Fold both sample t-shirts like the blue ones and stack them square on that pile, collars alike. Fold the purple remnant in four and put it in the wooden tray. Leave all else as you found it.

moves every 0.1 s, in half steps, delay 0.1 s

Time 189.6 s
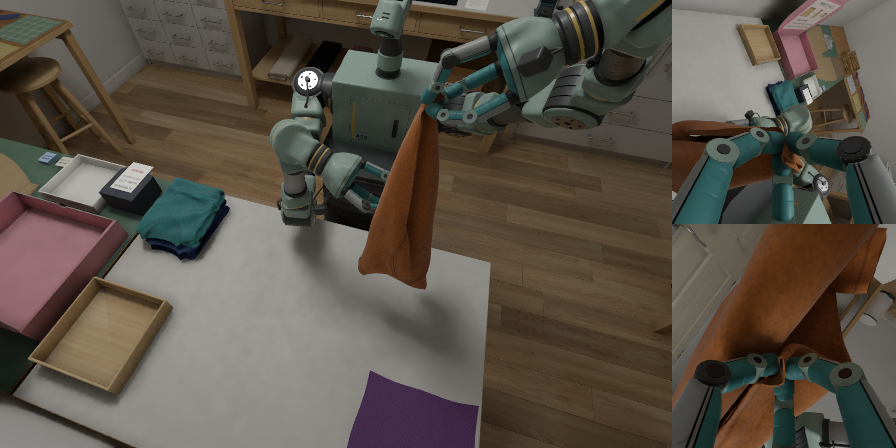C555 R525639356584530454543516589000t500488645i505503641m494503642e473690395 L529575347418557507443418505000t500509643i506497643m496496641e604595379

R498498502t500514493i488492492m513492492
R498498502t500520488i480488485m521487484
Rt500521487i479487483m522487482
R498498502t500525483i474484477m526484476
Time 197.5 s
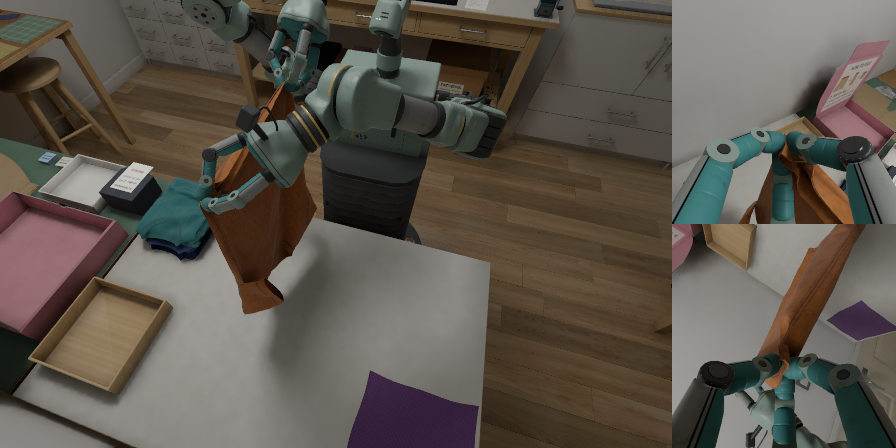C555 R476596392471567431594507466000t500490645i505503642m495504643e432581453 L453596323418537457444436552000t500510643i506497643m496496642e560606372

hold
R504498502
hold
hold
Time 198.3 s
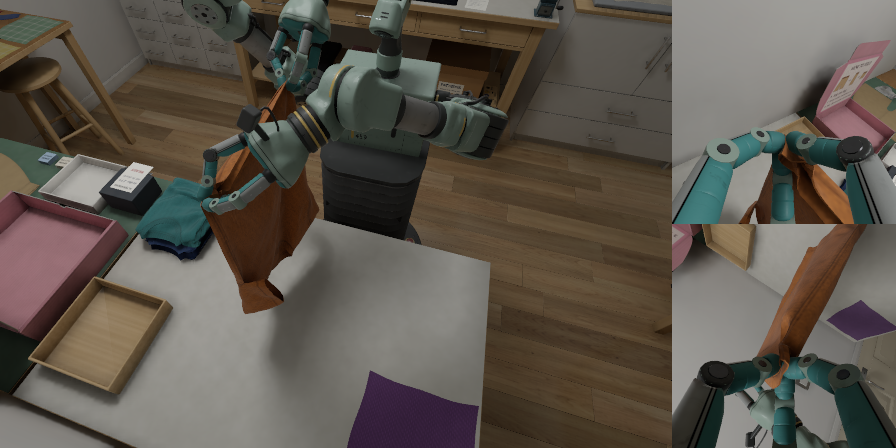C555 R477596392471567431594507466000t500490645i505503642m495504643e432581453 L454596323418537457444436552000t500510643i506497643m496496642e560606372

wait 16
L504496502506502502500
R504498504 L506496502514506506500
R506498504 L506498500520508510500
R508498506500498502500 L508498498522510512500
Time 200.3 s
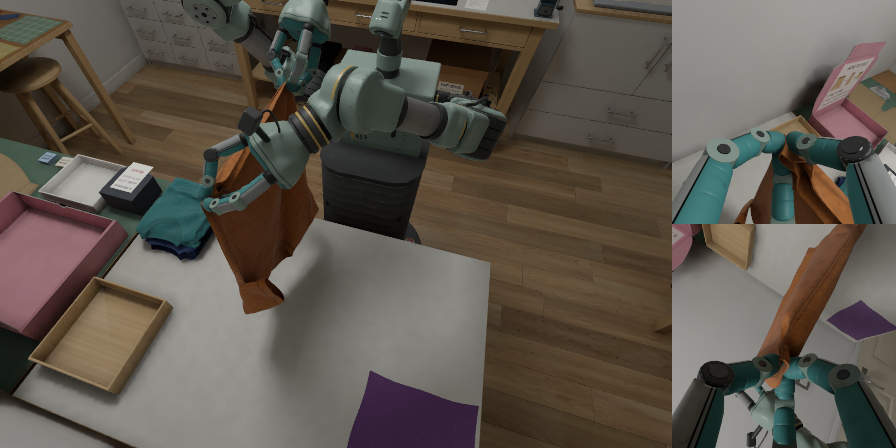C555 R477596392471567431594507466000t500490645i505503642m495504643e432581453 L454596323416538460446432549000t500510643i506497643m496496642e560606372

L508498498526510513500
R508498506502498502500 L508498498528512515500
R508498506 L508498500530512517500
R508498506502498502500 L508500498532514517500
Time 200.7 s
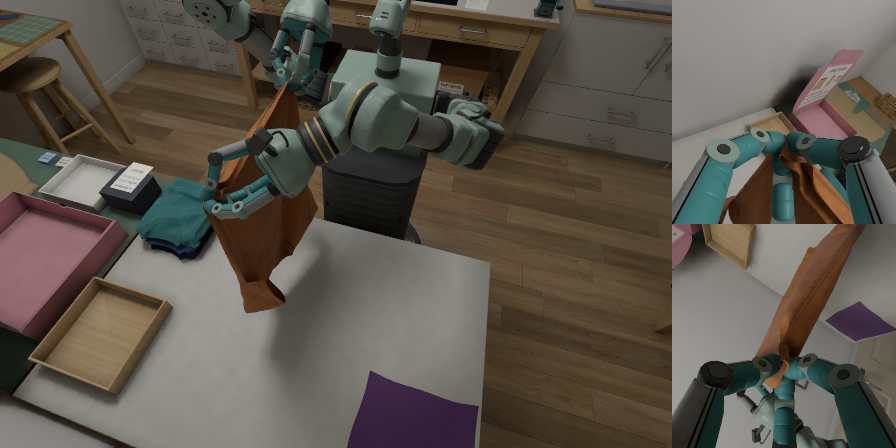C555 R478596393471567432594508467000t500490645i505503642m495504643e433581453 L454596323411536472455421541000t500510643i506497643m496496642e559610370

R508498506 L510500498532514517500
R508498506502498502500 L508500498532514517500
R508498506 L508500500530512515500
R508498506502498502500 L508500500530512515500
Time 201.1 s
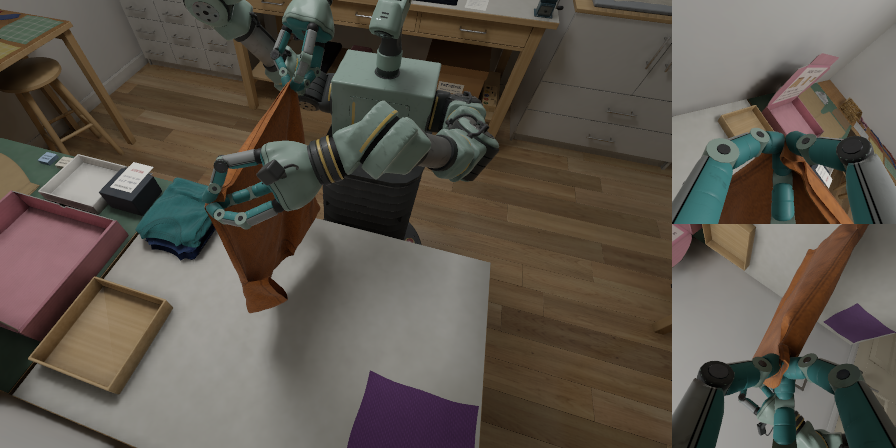C555 R479596393471567432594509468000t500490645i505503642m495504643e433580453 L455596322406531487467410527000t500509643i506497643m496496642e558614368

R506498506 L508500500528512513500
R506498506500498502500 L508498500526512513500
R506498506 L506500500522510512500
R506498506 L506500502518508512500
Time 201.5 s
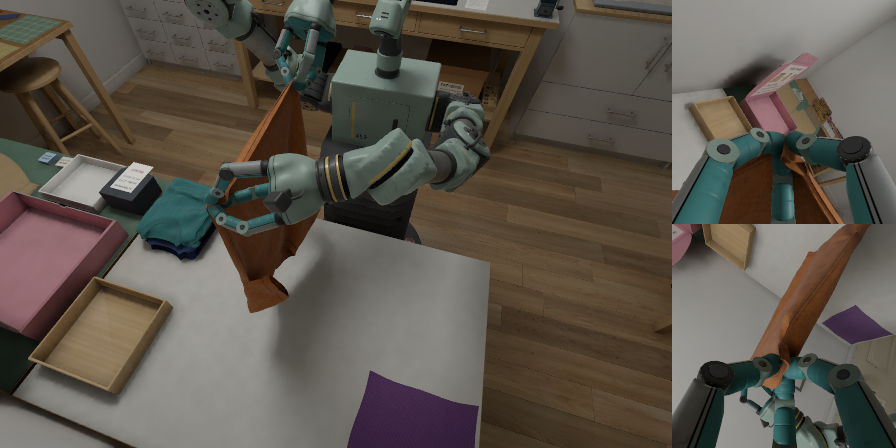C555 R479596394471567432595510469000t500490645i505503642m495504643e434580453 L456596322403524498476404513000t500510643i506497643m496496642e555617368

L504500502512504508500
L504498504
hold
hold
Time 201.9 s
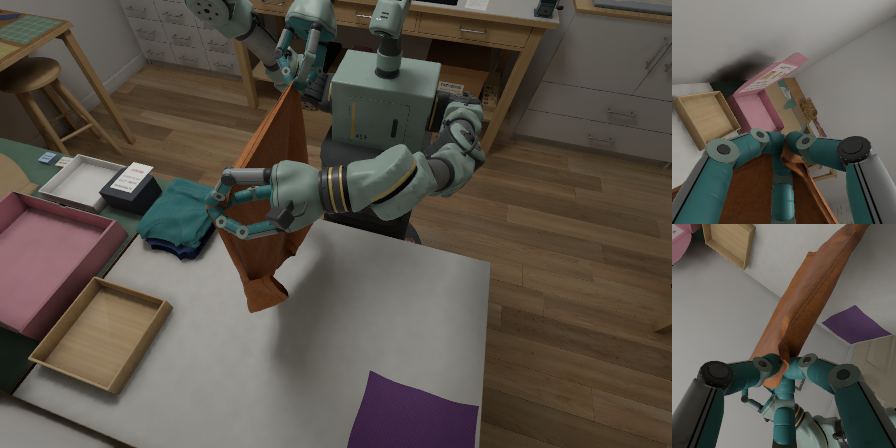C555 R480596394471567432595510470000t500490645i505503642m495504643e434580454 L456596321402520502480402506000t500509643i506497643m496496642e553618368

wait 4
L504500506
hold
hold
hold
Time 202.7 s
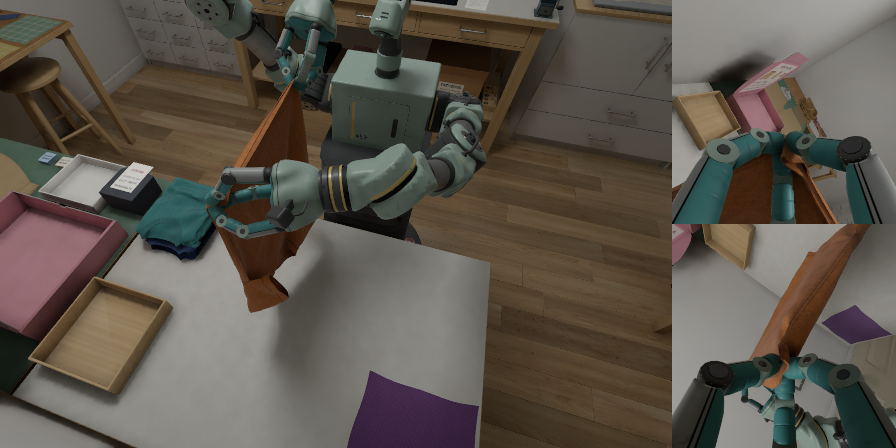C555 R480596394471567432595510470000t500490645i505503642m495504643e434580454 L456596322402520502480402506000t500509643i506497643m496496642e554619368

hold
hold
hold
hold
hold
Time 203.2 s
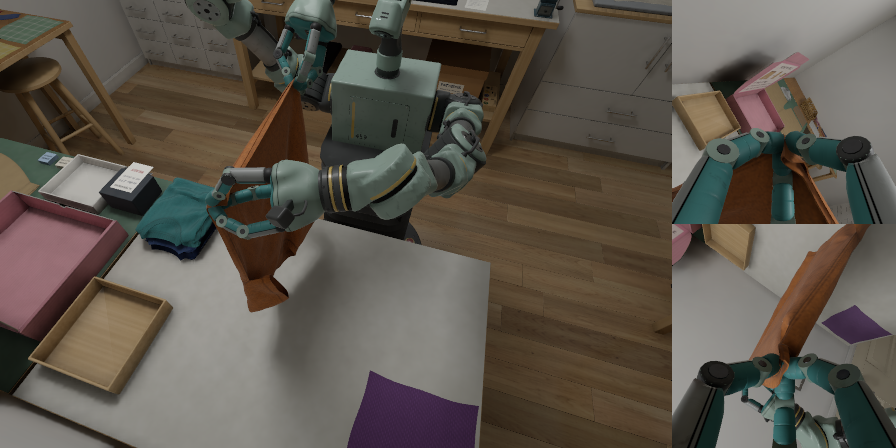C555 R480596394471567432595510470000t500490645i505503642m495504643e434580454 L456596322402520502480402506000t500509643i506497643m496496642e554619368

hold
B501497500
B503487499
B507472499
R490498504500500500500 B510458498
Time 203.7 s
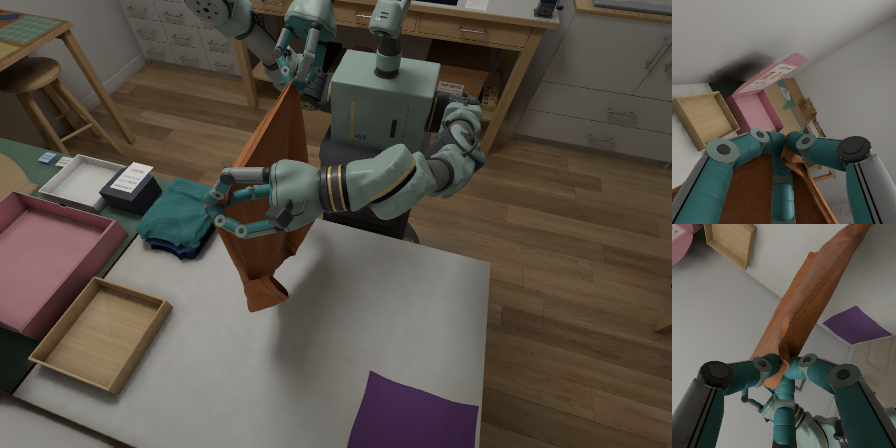C555 R479596394470567432595511469000t500490645i505503642m495504643e432580454 L455596322402519503481402506000t500509643i506497643m496496642e552619368

B511451497
B510454497
B508465498
B505481499
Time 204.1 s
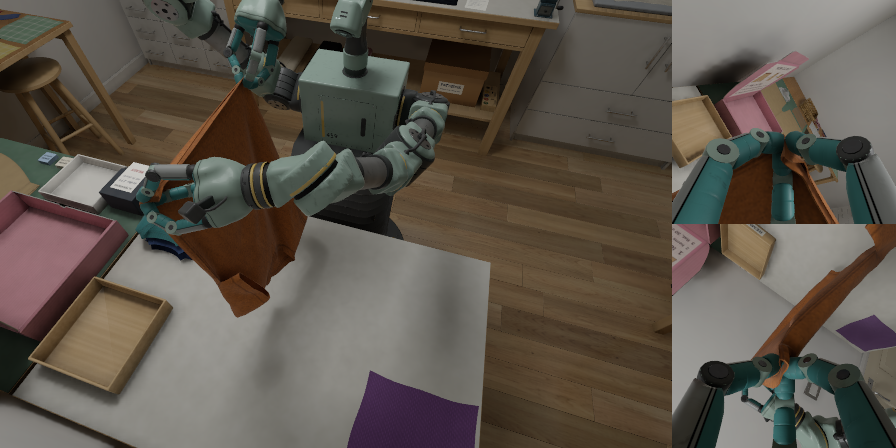C555 R454597397471568432595509469000t500490645i505503642m495504643e413580456 L429597325402521503479402507000t500509643i506497643m496496642e532619370

hold
hold
hold
hold
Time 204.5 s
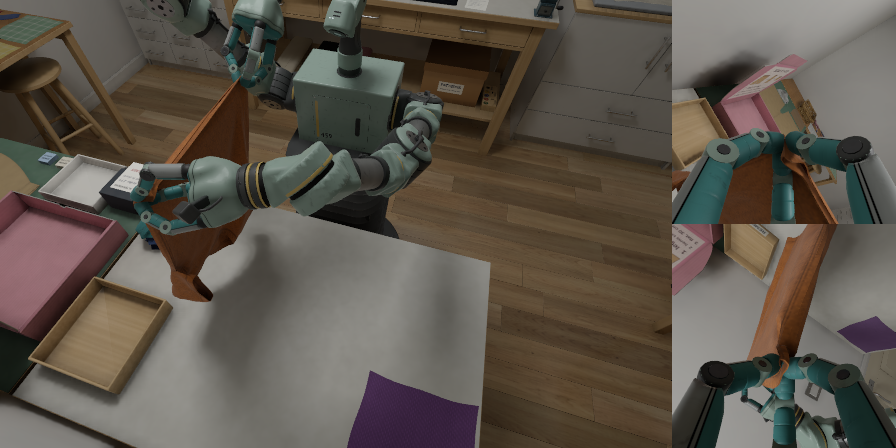C555 R456596396470567432594511469000t500490645i505503642m495504643e410579456 L432596323402519503481402506000t500509643i506497643m496496642e529619369

R480500506
L490500508500500498500
hold
hold
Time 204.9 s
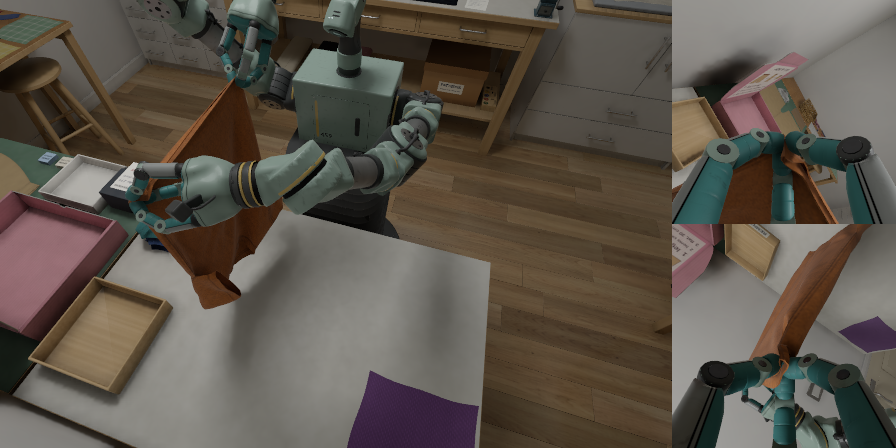C555 R453596397470567432594510469000t500490645i505503642m495504643e409580457 L428596325402520503480402507000t500509643i506497643m496496642e527619370

hold
hold
hold
hold
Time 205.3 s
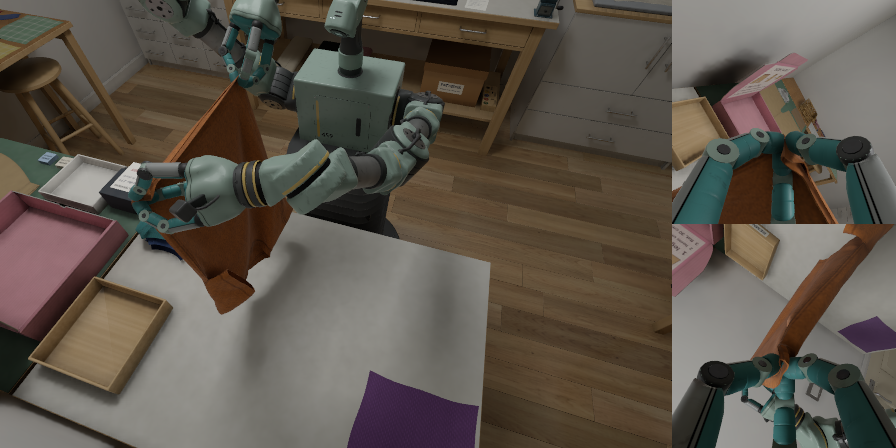C555 R454596396470567432594511469000t500490645i505503642m495504643e409579457 L430596324402520503480402506000t500509643i506497643m496496642e527618370

R494500504 L496500508500498500500
R490502506 L492504510
R482506508 L484506510498496500500
R478508510502500502500 L480508512498494500500
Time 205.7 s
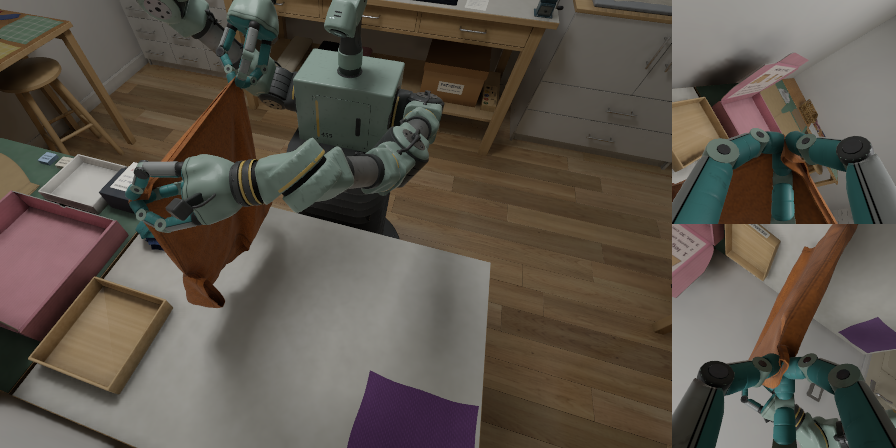C555 R453597397470567432594510469000t500490645i505503642m495504643e408580457 L429596325402520503480402506000t500509643i506497643m496496642e527619369

R474508513 L474510515498494500500
R472508513 L472510515498494500500
R470510515 L472510515498492500500
R468512515 L470510517498492500500
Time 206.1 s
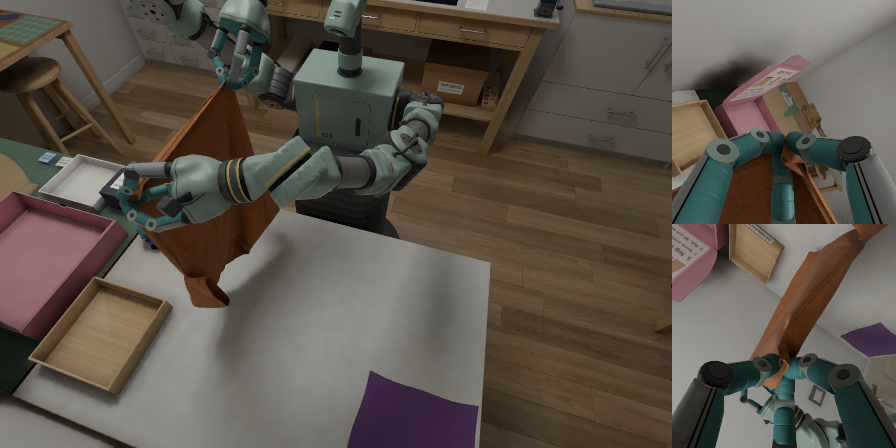C555 R447599398470568433594511469000t500490645i505503642m495504643e404582459 L423599327402521499479402507000t500509643i506497643m496496642e527621369

R466510515502500502500e470516521 L468512517498492500500
R466510513e472516521 L468512517498492500500
R466510513 L468512515498492498500
R468512515 L470510515498492500500
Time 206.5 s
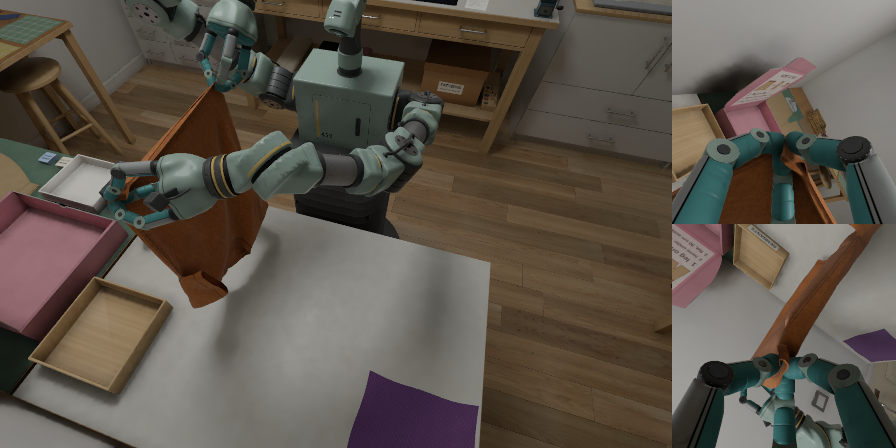C555 R441601400469568433594512469000t500490645i505503642m495504643e399585463 L417601329402521494479403507000t500509643i506497643m496496642e525622369

R470510515502500502500 L470510515498494500500
R470510513 L470510515498494500500
R474508511 L474510515498494500500m525516477
R476508510502502500500 L478508512498494500500
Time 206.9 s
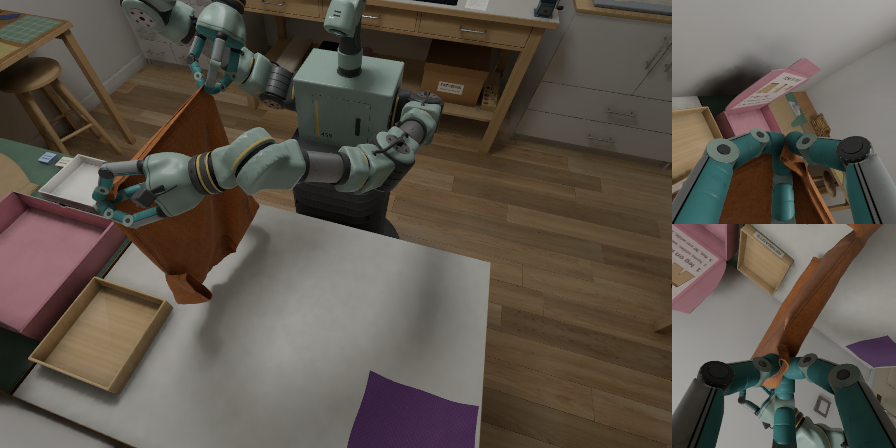C555 R435604403469568434594513469000t500490645i505503642m495504643e394588466 L411604331403521490478403507000t500509643i506497643m496496642e522623370

R480506510 L480506512498494500500
R484506510 L484506510
R494510506 L494508506498498498500
R504516502502500500500 L506516502498500496500
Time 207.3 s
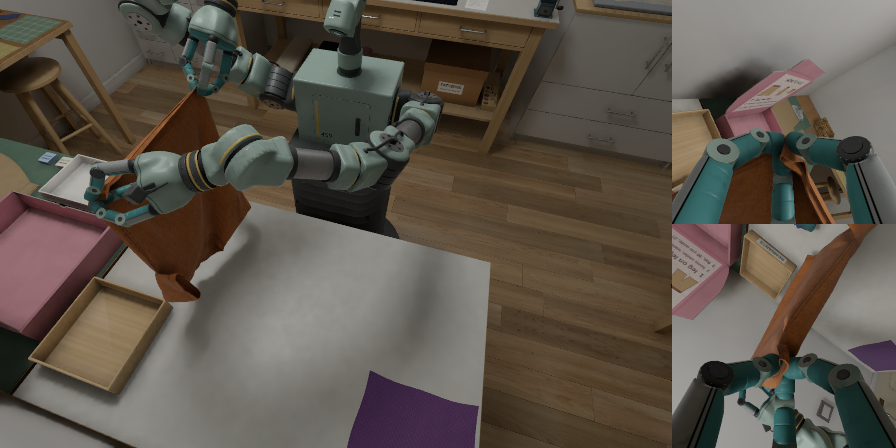C555 R431605404469569435594513469000t500490645i505503642m495504643e391591468 L407605332403522486477403508000t500510643i506497643m496496642e520623371

R514522498 L516522498498502494500
R518524496504500500500 L520526496500502494500
R522528496 L522528496500502494500
R522528496504500500500 L524528496500504494500
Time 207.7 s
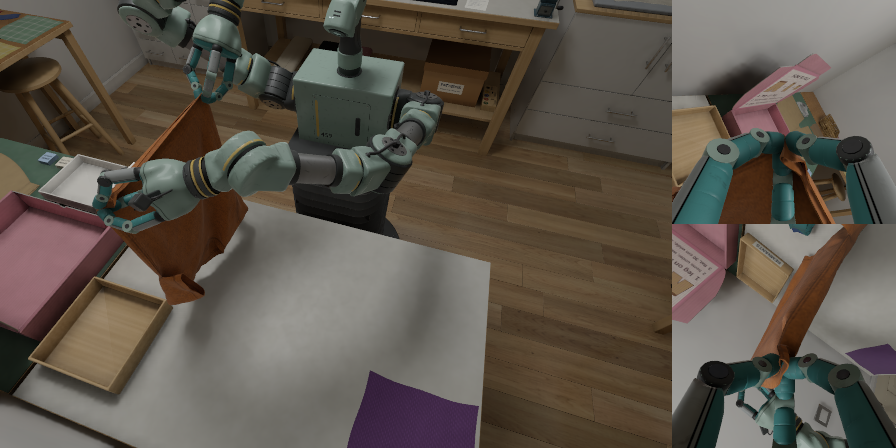C555 R432609403469570436594514469000t500490645i505503642m495504643e390592467 L408609331404524487474404509000t500510643i506497643m496496642e521624370

R526530495504500500500 L528530495498504492500
R530530493506502500500 L530530493498504492500
R536530491506502500500e517496462 L534530493498504492500
R540530489506502500500 L540530489498504490500
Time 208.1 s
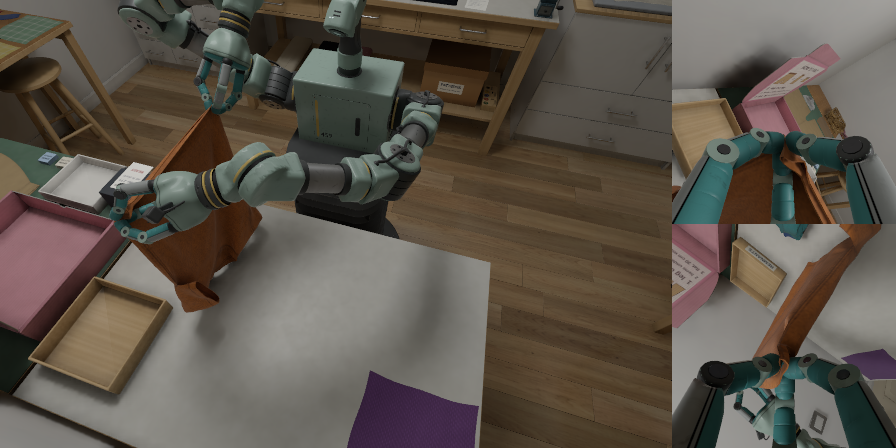C555 R436616402468572438594515469000t500490645i505503642m495504643e392591464 L412616330405529489470405510000t500510643i506497643m496496642e525626367

R546530487508500500500 L544530489498504490500
R548530487508500500500 L548528487500504490500
R550530487508500500500 L552528487500506490500
R554530485508502500500 L554530485500506490500
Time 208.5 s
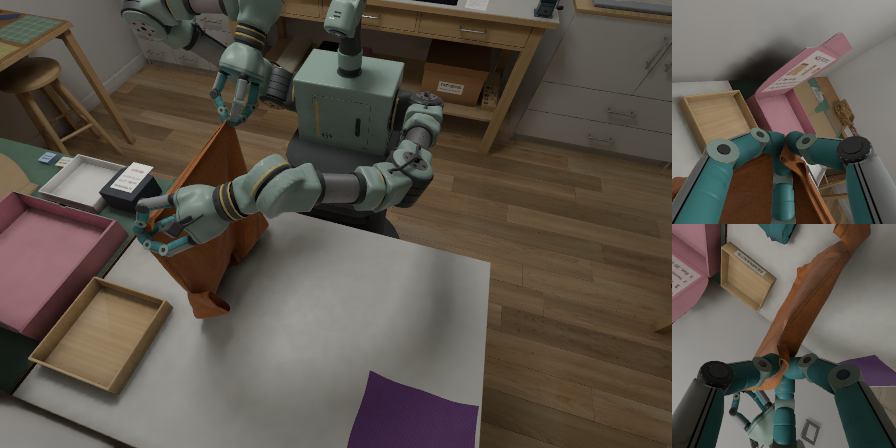C555 R444622399468575442594516469000t500490645i505503642m495504643e397589457 L420622328407535491464407511000t500510643i506497643m496496642e531628365

R554532485508502500500 L554532485498506488500
R556534483508502500500 L554536485498504488500
R554538483510500498500 L554538485498504488500
R554540485510500496500 L554542485498504488500
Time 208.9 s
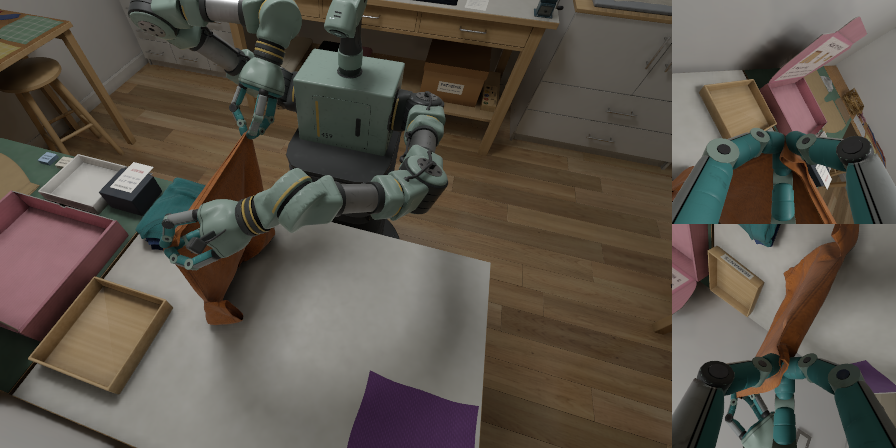C555 R453628396467577446593518469000t500490645i505503642m495504643e404586450 L429628325409541494458410514000t500510643i506497643m496496642e538630362

R552542485510502496500e537506437 L552542485498504490500
R552544485510502496500 L552544487498504490500
R552544485510502498500 L552542487498502490500
R550544485510502498500 L550544487498502488500
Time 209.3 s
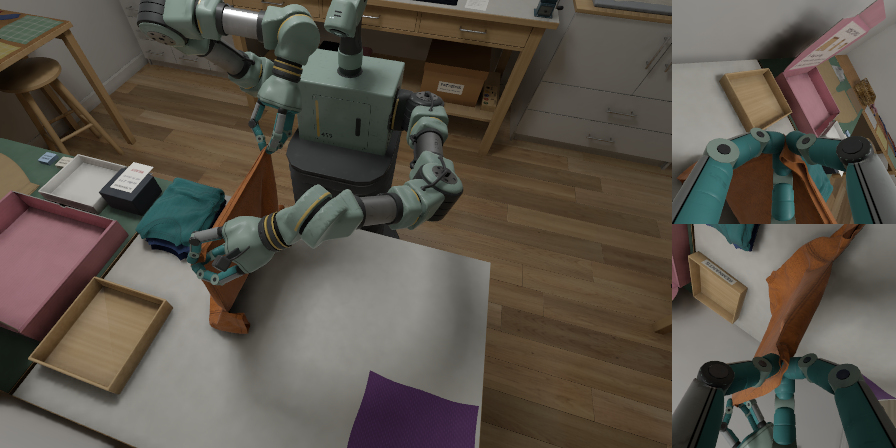C555 R462636393469582451594517469000t500490645i505503642m495504643e412585440 L438636322412547495453413516000t500510643i506497643m496496642e545633360

R548544487508502496500 L548544487500502490500
R546542487508502496500 L546542487498502490500
R542540489508500496500 L542540489498502492500
R540538489508500498500 L538536489498502492500
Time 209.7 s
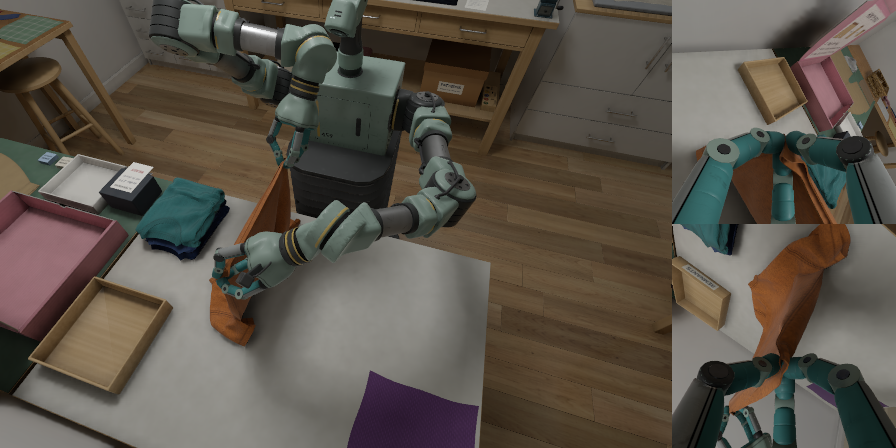C555 R470645391470585456593517469000t500490645i505503642m495504643e419587431 L447645319415552496448416517000t500510643i506497643m496496642e552636358

R536534491506500498500 L534534491500502492500
R530528491504502498500 L530528493500502492500
R518518496 L520518498
R508506500502500498500e504516482
